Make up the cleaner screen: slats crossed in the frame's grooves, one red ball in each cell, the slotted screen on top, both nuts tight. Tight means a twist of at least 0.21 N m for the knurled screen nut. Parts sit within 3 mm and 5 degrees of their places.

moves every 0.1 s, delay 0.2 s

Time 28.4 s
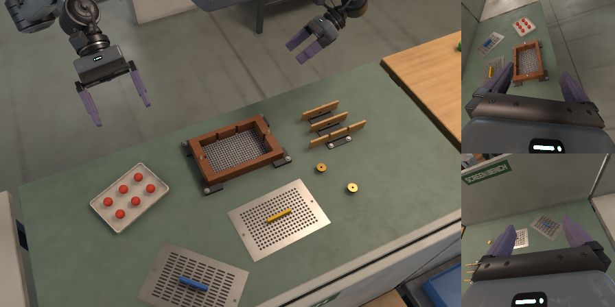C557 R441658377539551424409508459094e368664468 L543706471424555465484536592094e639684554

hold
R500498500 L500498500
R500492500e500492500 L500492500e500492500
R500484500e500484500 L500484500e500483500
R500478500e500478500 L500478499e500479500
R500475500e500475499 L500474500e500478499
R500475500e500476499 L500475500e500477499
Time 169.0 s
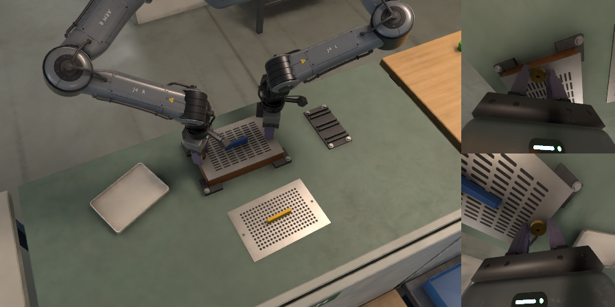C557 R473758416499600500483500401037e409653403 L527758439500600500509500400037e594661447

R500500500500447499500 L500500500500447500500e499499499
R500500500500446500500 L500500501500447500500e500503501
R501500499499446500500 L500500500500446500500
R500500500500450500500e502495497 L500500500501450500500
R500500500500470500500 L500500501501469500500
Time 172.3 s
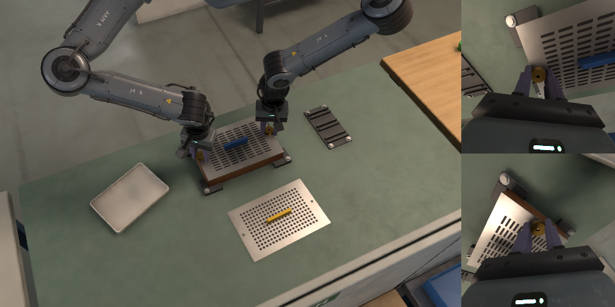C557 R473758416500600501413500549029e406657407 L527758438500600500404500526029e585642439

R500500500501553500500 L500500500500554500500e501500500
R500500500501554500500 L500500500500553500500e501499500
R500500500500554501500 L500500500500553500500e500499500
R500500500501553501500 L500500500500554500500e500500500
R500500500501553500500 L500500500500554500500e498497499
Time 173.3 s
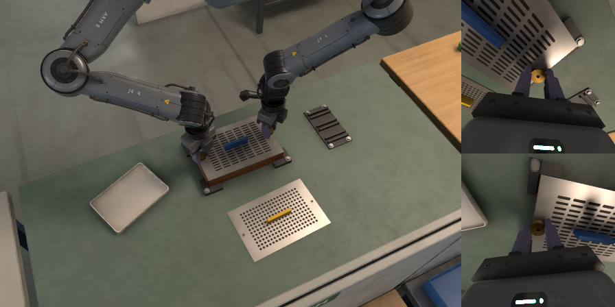C557 R473758416501600500584499554029e405661410 L527758439500600500569500572029e585642439

R500500500500531500508 L500500500500531500508
L500500500500511500500
R500500500500501500500
hold
hold
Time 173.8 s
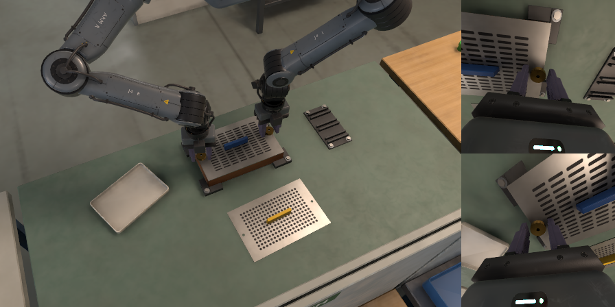C557 R473758416501600500600499509039e404662410 L527758439500600500595500532037e581638438

hold
hold
R500500500500480500500 L500500500500477500500
R500500500500459500500e502495496 L500500500500454500500
R500500500500452500500 L500500500500447500500
R500500500500451500500 L500500500500447500500
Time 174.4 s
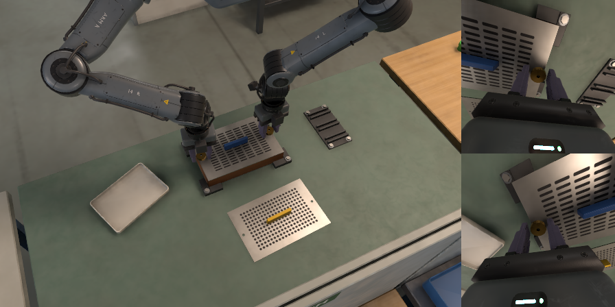C557 R473758416501600500592499539037e404661410 L527758439500600500578500562037e584641439

R500500501500451500500 L500501500500447500500
R501500500500451500500 L500501500500446500500
R500500500500452500500e501496497 L500500500500446500500
R499500500500452500500 L500500500500446500500
R500500500500451500500 L500500500500447500500
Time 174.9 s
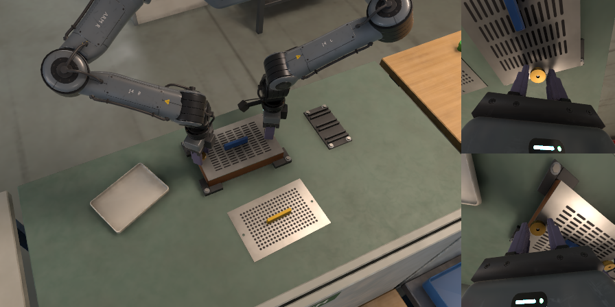C557 R473758416501600501523499597037e405660408 L527758439500600500487500599037e591652443

R500500500500451500500 L500500500500447500500
R500500500500451500500e502495496 L500500500500447500500
R500500500500451500500 L500500500500446500500e503512506
R500500500500452500500 L500500500500446499500e500503501
R500500500500452499500 L500500500500447500500e499501500
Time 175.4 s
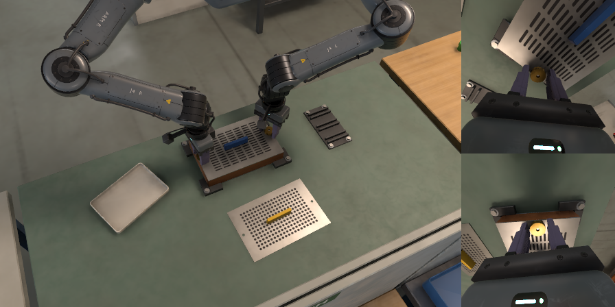C557 R473758416500600501435499576037e407658407 L527758439499600500408499540037e594661447

R500500500500451499500 L500500500500447500500e499499499
R500500500500451500500 L500500500500447500500e499501500
R500500500500452500500 L500500500500446500500e499500500
R500500500500452500500 L500500500500446500500e500502501
R500500500500451500500 L500500500500447500500e498499499
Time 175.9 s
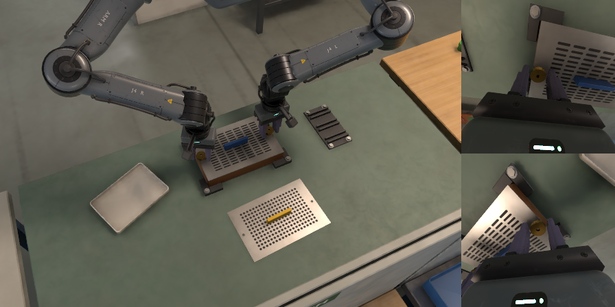C557 R473758416500600501400500494037e408656405 L527758439500600500418500442037e594661447

R500500500500451499500 L500500500501447500500e498497498
R500499499500452499500 L500500500501447500500e499499499
R499500500500452500500 L499500500500446500500e500500500
R500500500500451500500 L500500500500446500500e500502501
R500500500500451500500 L500500500500447500500e500500500
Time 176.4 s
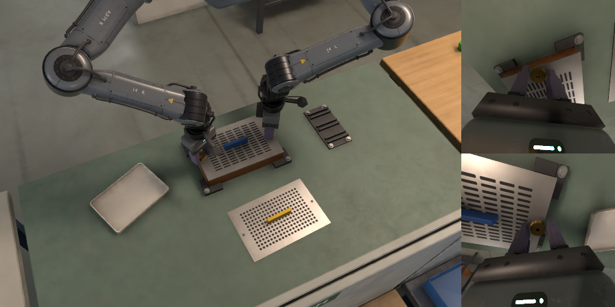C557 R473758416500600501446500416037e409654404 L527758439500600500507500400037e594661446

R500500500500452499500 L500500500500447500500e500500500
R500500500500452499500 L500500500500447500500e500500500
R500500500499451500500 L500500500500446500500e500500500
R500500500500455500500 L501500500500450500500
R501500500500473500500 L500500500500469500500
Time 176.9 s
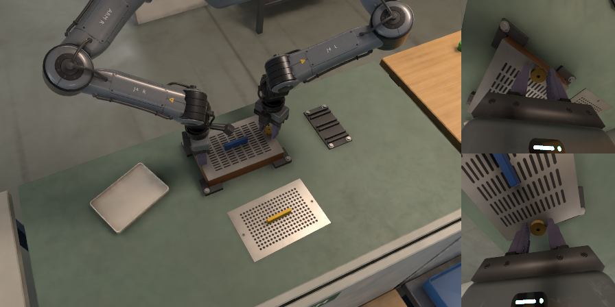C557 R473758416500600500536500407037e410652403 L527758439500600500589500455037e594661447

R500500500500491500500
hold
R500500499500500500483 L501500500500500500483
R500500500
L500500500
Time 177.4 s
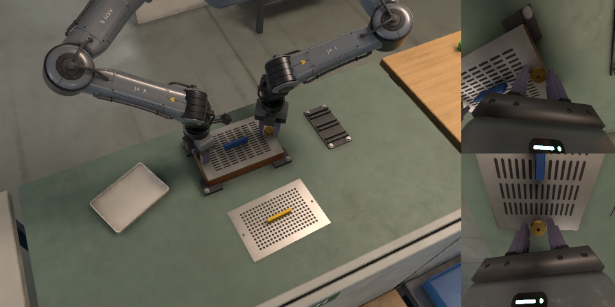C557 R473758415500600500558500418037e410651402 L527758439500600500598500481037e595663448

hold
hold
hold
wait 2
R500500500500521500500 L500500500500523500500
R500500500500542500500 L500500500500546500500e496484492
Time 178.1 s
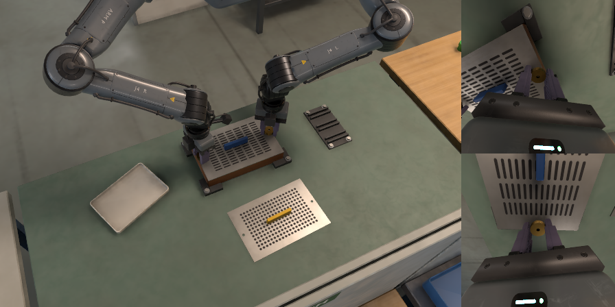C557 R473758416500600500558500418029e410651402 L527758439500600500598500481029e595663448

R500500500500548500500 L500500500500553500500
R500500500500548500500 L500500500500553500500
R500500500500549500500e499502501 L500500500500553500500e493483492
R500500500500549500500 L500500500500553500500
R500500500500549500500 L500500500500554500500
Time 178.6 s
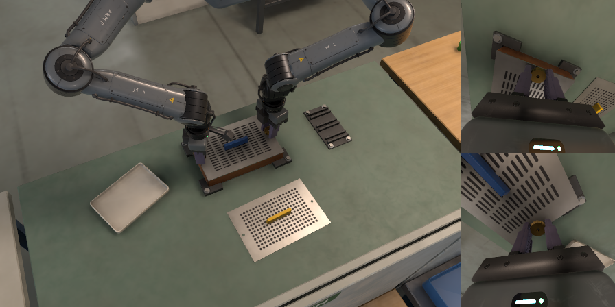C557 R473758416500600500474500403029e409653404 L527759439500600500541500409029e592654444

R500500500501548500500 L499500500500553500500e489481492
R500500500501548500500 L499500500500553500500
R500500500500549500500 L499500500500553500500
R500500500500549500500e499502501 L500500500500554500500e492488497
R500500500500549500500 L500500500500554500500e494491497
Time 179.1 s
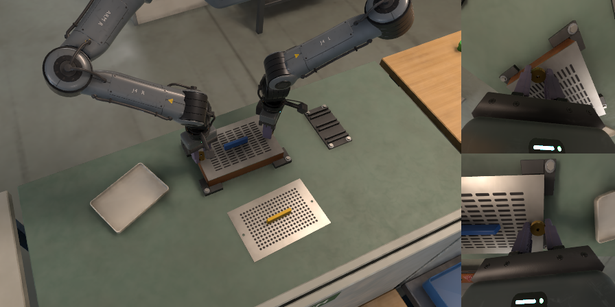C557 R473758416500600501407500463029e408656405 L527759438500600500443500418029e586645440

R500500501500549500500 L500500501499553500500e500500500
R500500501500549500500 L500500501499553500500e501499500
R500500501501548500500 L500500501500553500500e500499500
R500500500501548500500 L500500501501553500500e500500500
R500500500500549501500 L500500501501554500500e499497499
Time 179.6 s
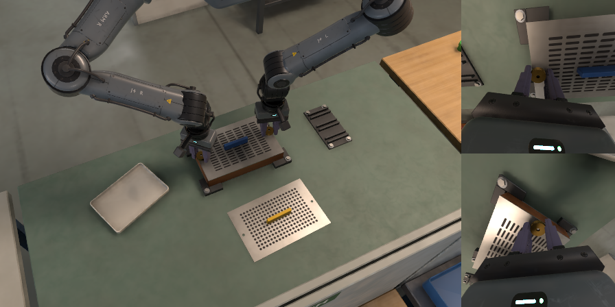C557 R473758416501600501415500553029e406657406 L527759438500600500400500506029e585643439

R500500500500549501500 L500500501500554500500e501500500
R500500500501548500500 L500500501500553500500e501499500
R500500500501548500500 L500500501500553500500e500500500
R500500500501549500500 L500500501500554500500e502503501
R500500500500549501500 L501500500500553500500e500500500
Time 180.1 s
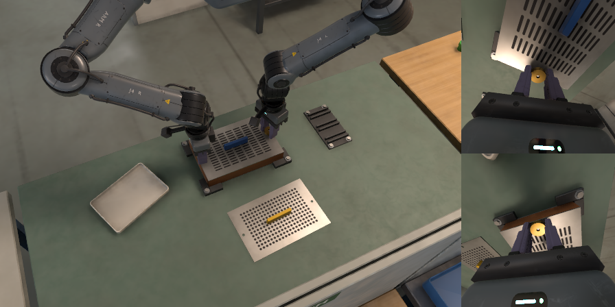C557 R473758416501600501492499600029e405659408 L527759438500600500454500589029e585643439

R500500500501549501500 L501500500500553500500e499500500
R500500500501549500500 L501500500500554500500e501503501
R500500500500549500500 L501500500500554500500e500499500
R500500500500548500500 L501500500500553500500
R500500500500548500500 L500500500500553500500
